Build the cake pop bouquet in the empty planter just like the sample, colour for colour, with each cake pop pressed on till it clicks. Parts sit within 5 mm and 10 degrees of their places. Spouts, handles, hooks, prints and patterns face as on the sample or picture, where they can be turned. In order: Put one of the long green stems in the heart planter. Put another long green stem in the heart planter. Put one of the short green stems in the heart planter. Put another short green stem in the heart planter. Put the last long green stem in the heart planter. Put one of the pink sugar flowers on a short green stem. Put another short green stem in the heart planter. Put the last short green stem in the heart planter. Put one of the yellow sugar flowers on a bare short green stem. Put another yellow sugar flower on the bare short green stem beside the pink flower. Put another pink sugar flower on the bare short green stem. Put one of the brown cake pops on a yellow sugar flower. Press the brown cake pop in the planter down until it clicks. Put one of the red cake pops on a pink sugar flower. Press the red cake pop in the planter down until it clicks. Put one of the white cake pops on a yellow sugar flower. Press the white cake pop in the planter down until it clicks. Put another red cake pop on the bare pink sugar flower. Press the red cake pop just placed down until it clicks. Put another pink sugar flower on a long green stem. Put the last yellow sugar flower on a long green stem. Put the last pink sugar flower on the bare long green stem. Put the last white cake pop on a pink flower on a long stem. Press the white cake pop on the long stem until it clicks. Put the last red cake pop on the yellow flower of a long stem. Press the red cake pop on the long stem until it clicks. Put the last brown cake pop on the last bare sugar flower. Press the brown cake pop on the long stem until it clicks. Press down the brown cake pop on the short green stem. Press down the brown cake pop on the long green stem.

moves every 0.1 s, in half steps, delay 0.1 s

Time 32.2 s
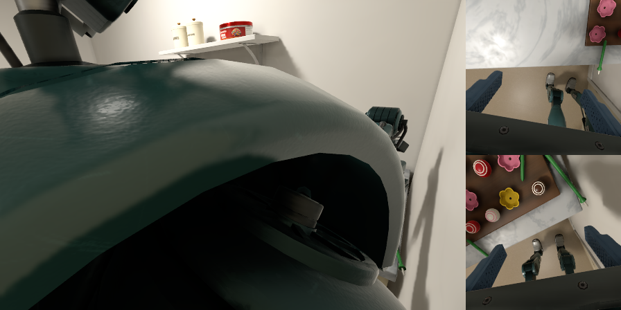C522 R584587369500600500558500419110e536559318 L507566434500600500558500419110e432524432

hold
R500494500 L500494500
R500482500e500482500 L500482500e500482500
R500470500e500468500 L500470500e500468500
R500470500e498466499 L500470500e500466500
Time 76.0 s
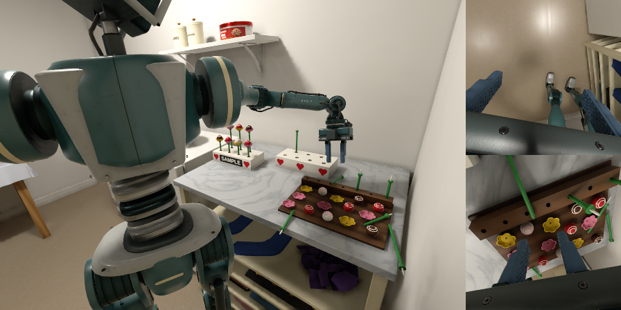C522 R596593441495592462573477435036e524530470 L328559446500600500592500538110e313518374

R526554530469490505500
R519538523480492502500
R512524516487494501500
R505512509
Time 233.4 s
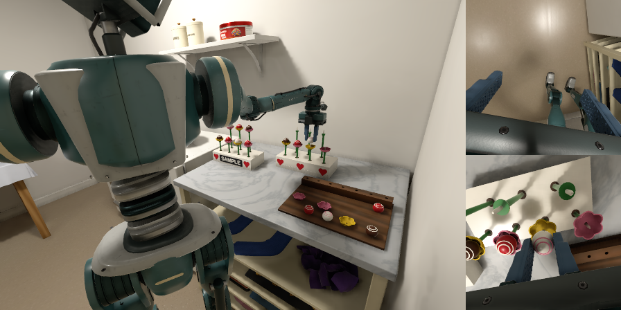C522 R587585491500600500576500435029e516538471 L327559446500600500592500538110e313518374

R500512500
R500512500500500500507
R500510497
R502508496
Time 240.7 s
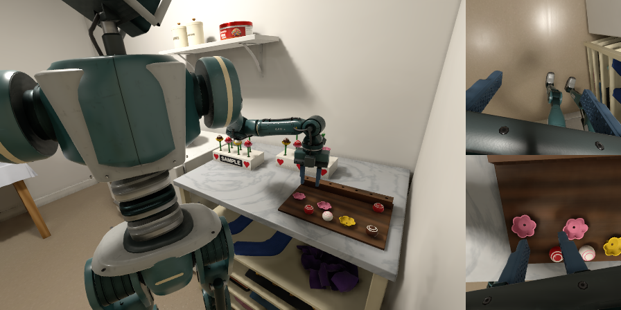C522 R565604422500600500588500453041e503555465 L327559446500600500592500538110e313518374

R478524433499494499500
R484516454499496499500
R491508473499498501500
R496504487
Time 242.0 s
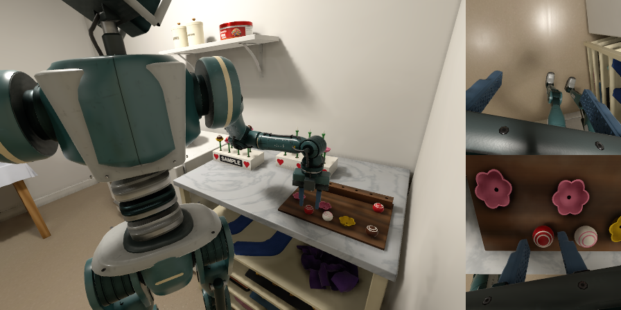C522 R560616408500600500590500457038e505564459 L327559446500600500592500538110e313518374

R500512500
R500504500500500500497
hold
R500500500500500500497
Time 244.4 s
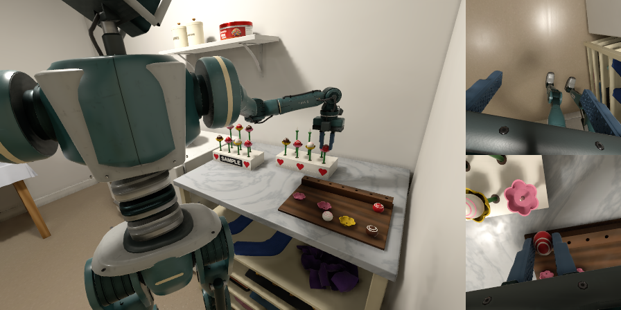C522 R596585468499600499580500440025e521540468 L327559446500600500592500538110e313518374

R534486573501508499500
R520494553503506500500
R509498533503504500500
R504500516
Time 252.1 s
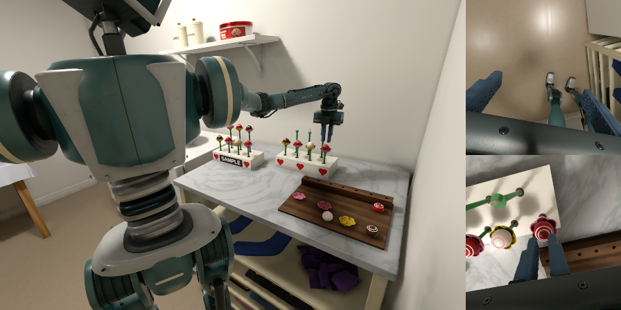C522 R600582478500600500576500435019e526535468 L328559446500600500592500538110e313518374

R446526441503510497532
R435544426503512497500
R431552419503514497500e431534505
R433554418503514497500
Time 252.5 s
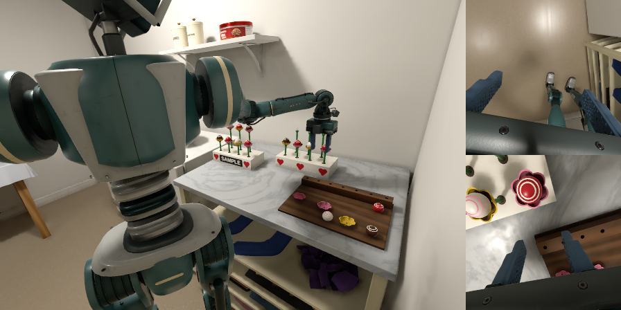C522 R587589464503600503570500429055e513542470 L327559446500600500592500538110e313518374

R431552419503514497500
R430552418502514496500
R430552418502512496500
R433550421502512496500
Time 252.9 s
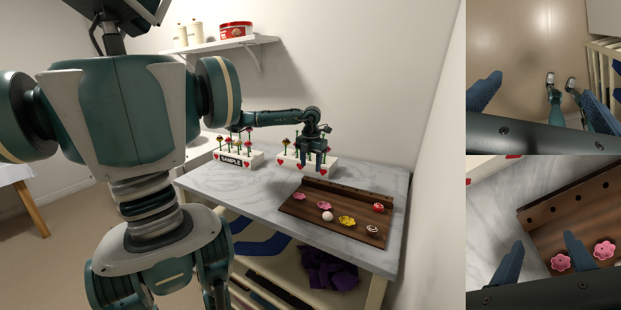C522 R572601446507600506562500422056e500548470 L328559446500600500592500538110e313518374

R442544431502512496500
R453536445503510497500
R467524462501506499500
R481514477500504500500
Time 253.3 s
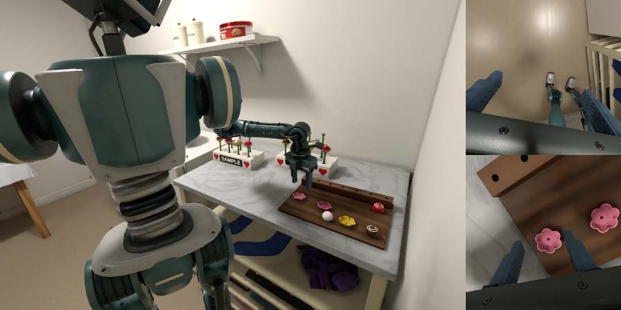C522 R560609432510599507556500417056e491553467 L327559446500600500592500538110e313518374

R490508490
hold
hold
hold
hold
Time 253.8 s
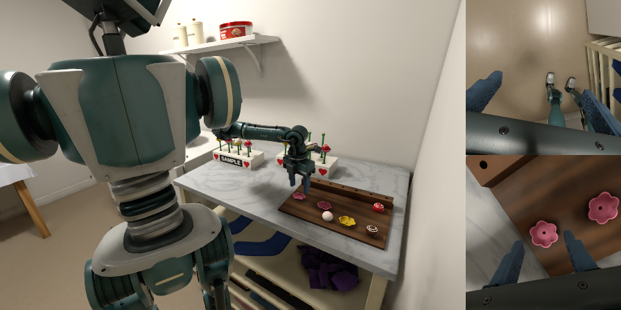C522 R558611430510599507555500416056e489555466 L328559446500600500592500538110e313518374

hold
R500500503
hold
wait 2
R500512500
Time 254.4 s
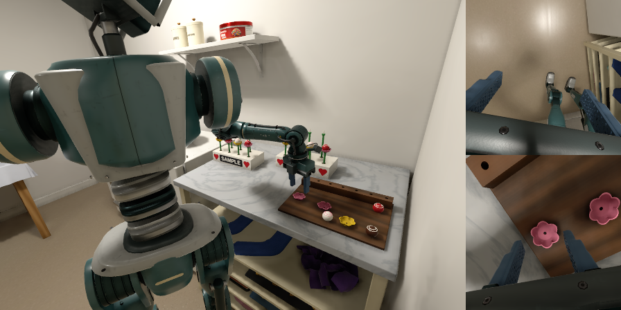C522 R558611430510599507555500416056e489554466 L327559446500600500592500538110e313518374

R499524499
R500534497
R500542497500502500500
R500536500
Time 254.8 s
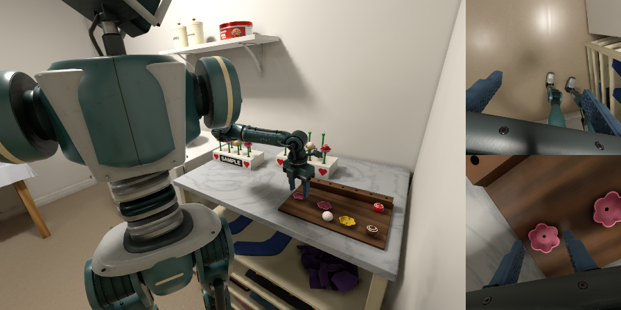C522 R558617430510599507555500416056e489556465 L327559446500600500592500538110e313518374

R500522500500500500497
R500510500
R500506500
R500502500499500499497
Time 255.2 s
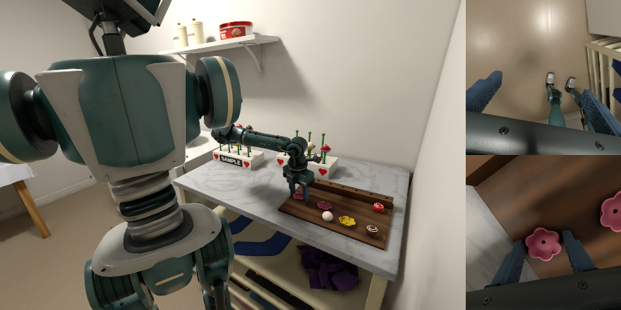C522 R558621430510599507555500416053e488558464 L327559446500600500592500538110e313518374

hold
R500500500500500500497
hold
R500500500500500500497
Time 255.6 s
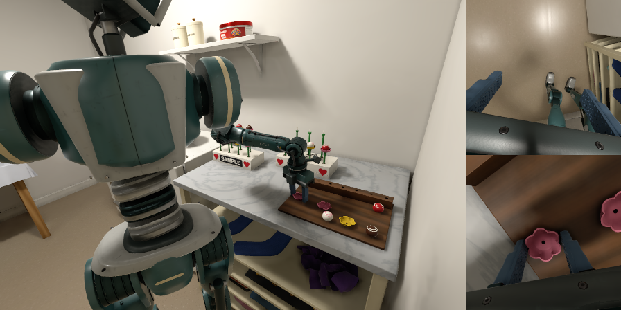C522 R558621430510599507554500416048e488558464 L327559446500600500592500538110e313518374

hold
hold
R500490500
R499476501500500500497
R501452504
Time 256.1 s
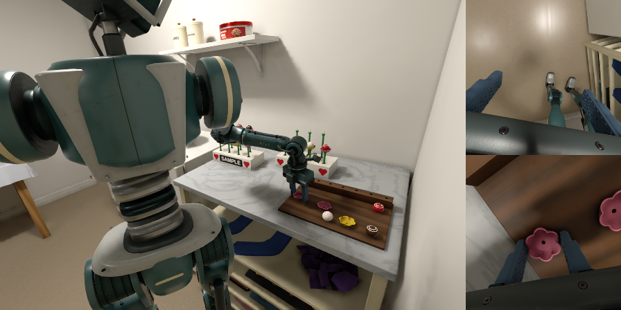C522 R558620430511599506555500416046e488558464 L328559446500600500592500538110e313518374

R504434513500498500500e507470519
R510426540500496500500
R518428571500494500500
R523436591500490500500
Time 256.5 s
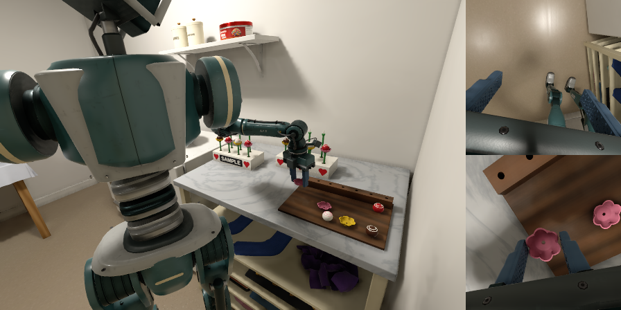C522 R560605436511599507556500417045e488552468 L328559446500600500592500538110e313518374

R525444601500488500500
R524446604501490501500
R526446602501490501500
R527446601500488500500
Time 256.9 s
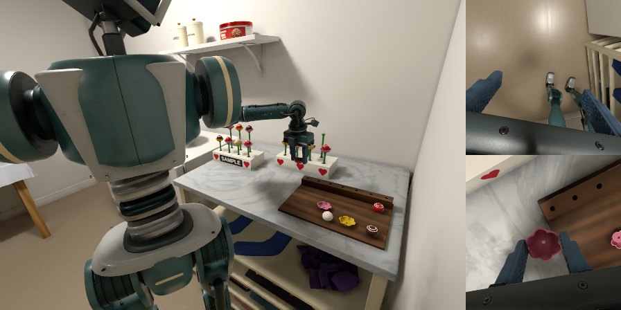C522 R565592458509599508563500422045e487543472 L327559446500600500592500538110e313518374

R525448601500488500500
R525448601501490499500
R526446602501490499500
R527448604500490500500
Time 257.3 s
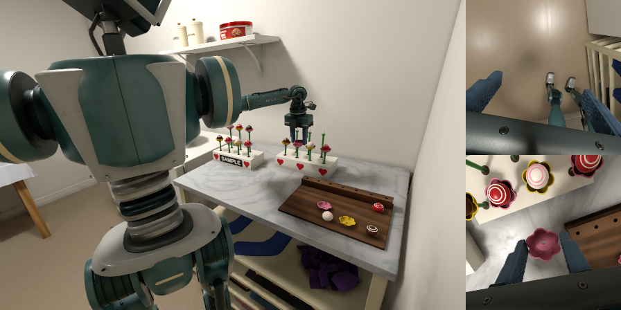C522 R571581481509599508569499428045e490535475 L327559446500600500592500538110e313518374

R527454604500490500500
R527464607503490500500
R527472607503490500500
R523482594501492499500
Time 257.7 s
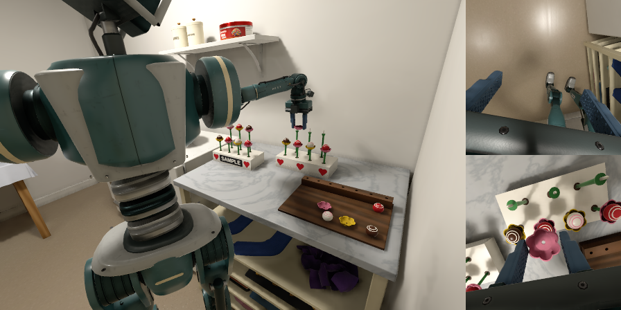C522 R577571504508599508574499433045e500527477 L327559446500600500592500538110e313518374

R519492578501494499500
R513498557
R508500534
R504502516
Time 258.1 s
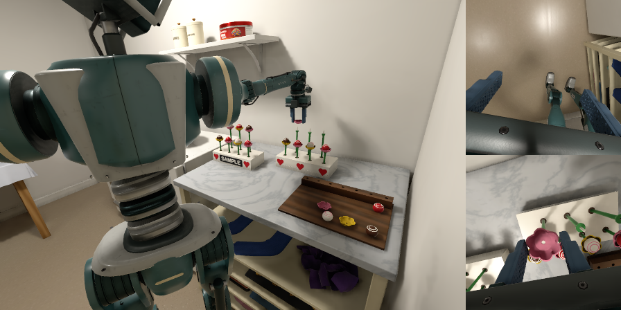C522 R581569519508599508577499436045e512523475 L328559446500600500592500538110e313518374

hold
hold
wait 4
R499500499
hold
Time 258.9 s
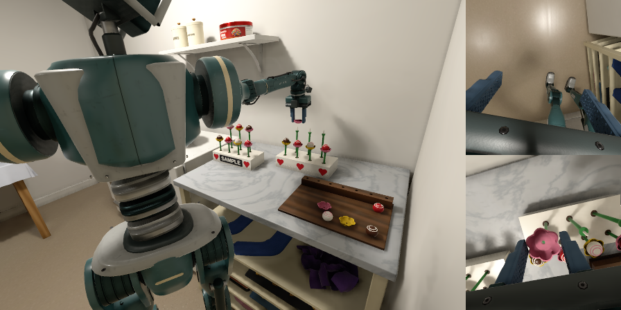C522 R581569520508599509577499436045e513522475 L327559446500600500592500538110e313518374

hold
hold
R499502499
R497504494501500501500
R496506493
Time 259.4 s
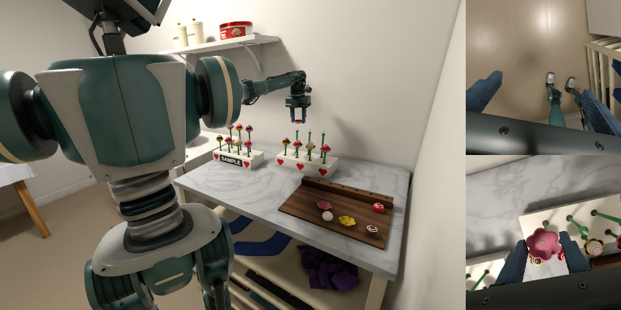C522 R581570520508599509577500436045e513523475 L328559446500600500592500538110e313518374

R496508493
R496508493
R496508493
R494508494
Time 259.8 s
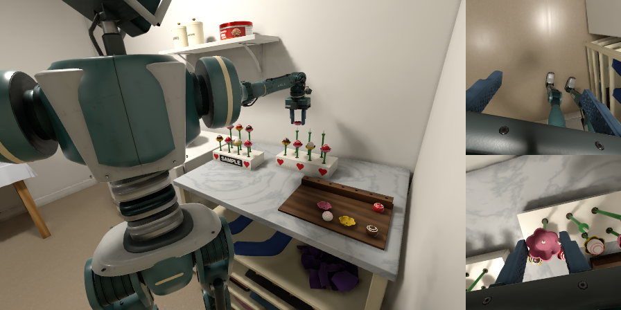C522 R580571518508599510577500436045e511524476 L328559446500600500592500538110e313518374

R497510497
R500510500
R500512500
R500512500
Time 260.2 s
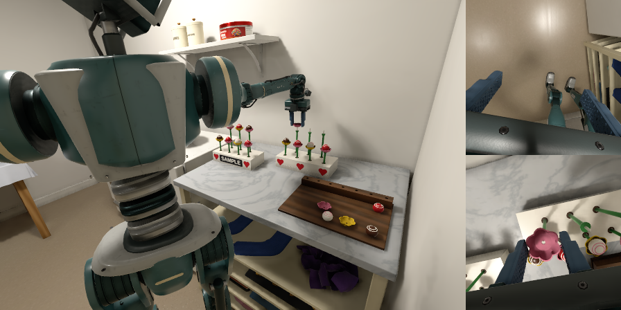C522 R579573518508599510577500436045e509525476 L328559446500600500592500538110e313518374

R500510500
R500510500
R500512500
R500512500e501498501
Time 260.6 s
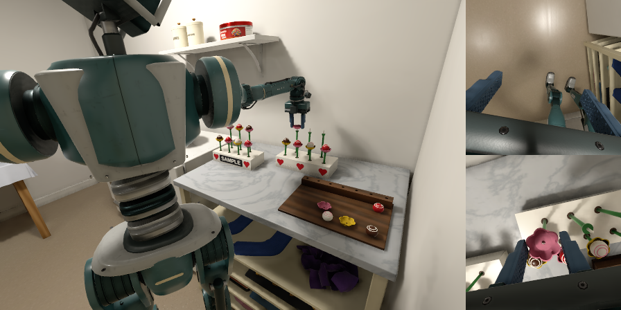C522 R579576518508599510577500436045e510527475 L327559446500600500592500538110e313518374

R500512500
R500510500
R500510500
R500508500
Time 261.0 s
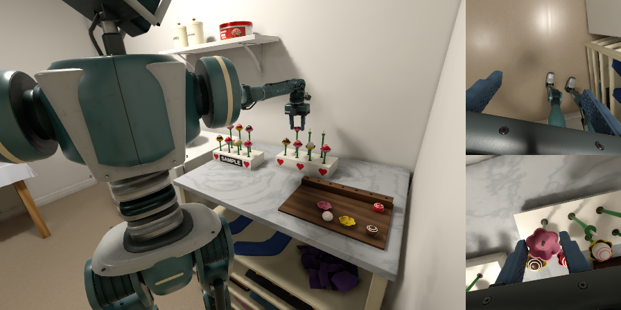C522 R579578518508599510577500436045e509527475 L327559446500600500592500538110e313518374

R500500500
hold
hold
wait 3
R500500500500500500508
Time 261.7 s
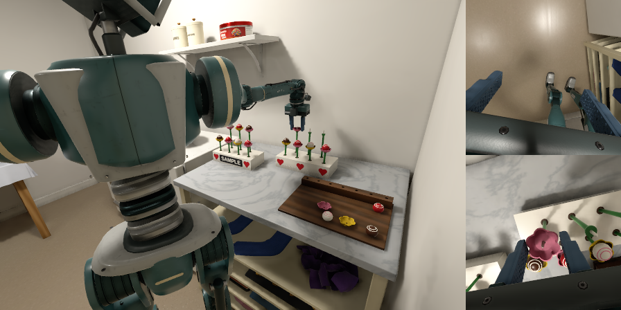C522 R579579518508599510577500436045e509527475 L327559446500600500592500538110e313518374

hold
hold
hold
hold
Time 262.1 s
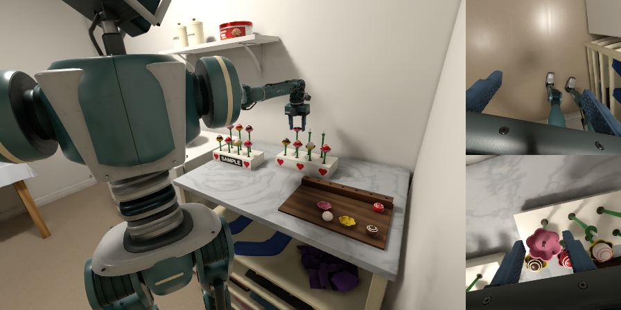C522 R579579518508599510577500436053e509527475 L327559446500600500592500538110e313518374

R500490500
R501476499
R502454496500502500503
R502440484
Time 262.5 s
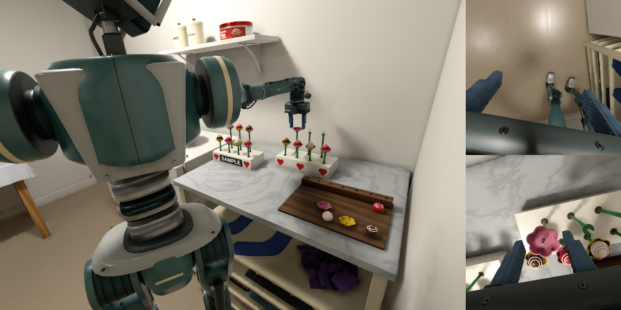C522 R579575517508599510576500436053e509526475 L328559446500600500592500538110e313518374

R507446449500508500500
R513458413500514500500
R515468394500516500500e479494504
R515472389499518501500
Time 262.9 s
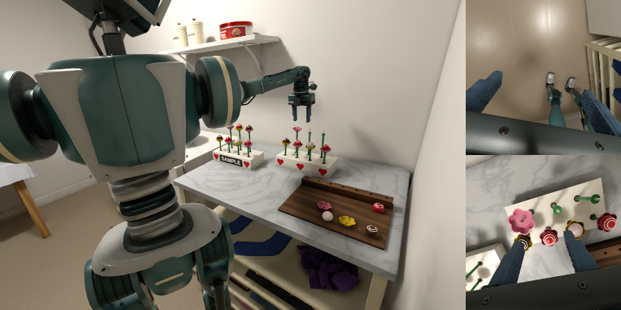C522 R581564504509599510571500430056e506523476 L327559446500600500592500538110e313518374

R514472387499518501500
R515470386499518499500
R515472386499518499500e514474500
R517472387499518501500e521466499
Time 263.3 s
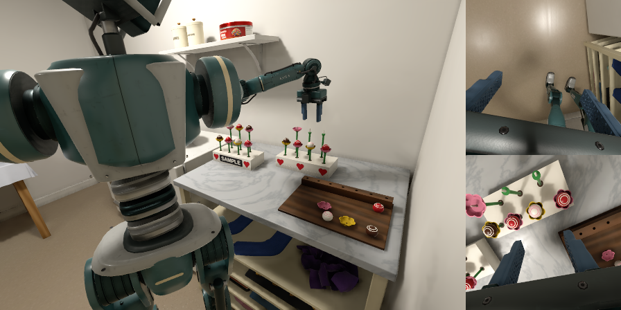C522 R584558479510599508561500421056e505522477 L328559446500600500592500538110e313518374

R517472387499518501500e530472496
R518472386497520500500e536460494 Le500504500
R517472387497520500500e543458490
R514474387499518501500
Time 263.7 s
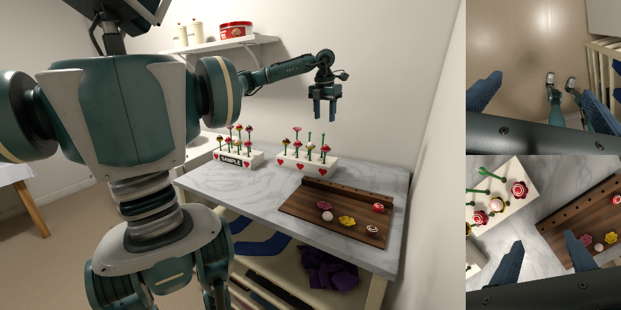C522 R588551454511599506549500413056e512514476 L328559446500600500592500538110e313518374

R513486386500516500500
R511504387500516500500
R507530394499516499500
R502556404497512500500
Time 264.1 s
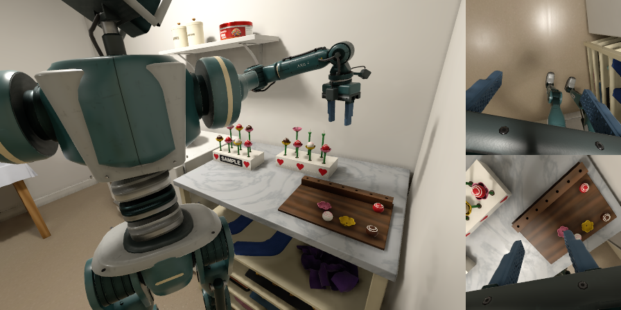C522 R590550429511599505538501407056e524510472 L328559446500600500592500538110e313518374

R498578419499508501500
R494592433500506500500
R491598442499504499500
R491600447499504499500
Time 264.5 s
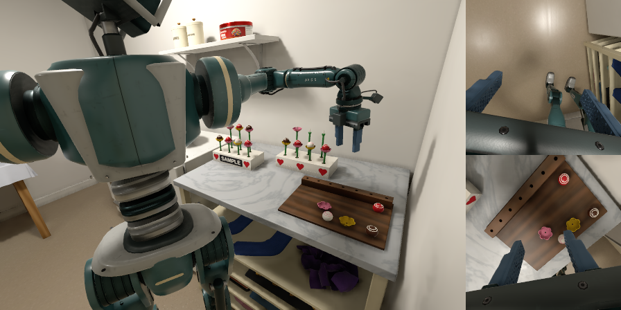C522 R590568412511599504532500405056e533512467 L328559446500600500592500538110e313518374

R491602447
R491602447500504500500
R493600449
R491596450500502500500
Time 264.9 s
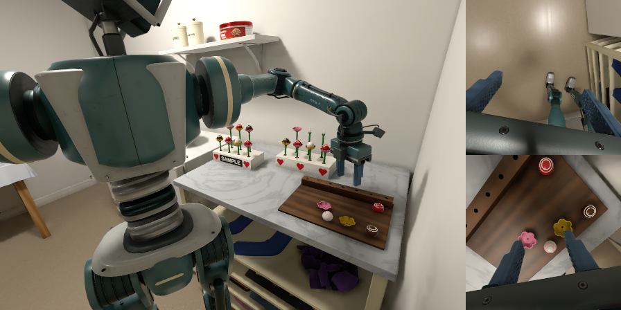C522 R588591401512599504530500404056e543514461 L328559446500600500592500538110e313518374

R492584457500502500500
R492566466497504500500
R495544477
R497526486
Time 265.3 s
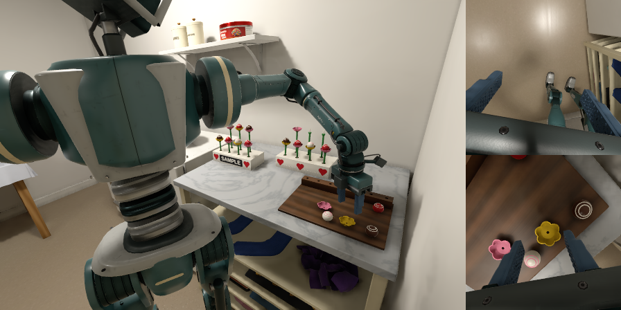C522 R586608392512599503528500404056e553516451 L328559446500600500592500538110e313518374

R499512493500500500500
hold
hold
R499510501
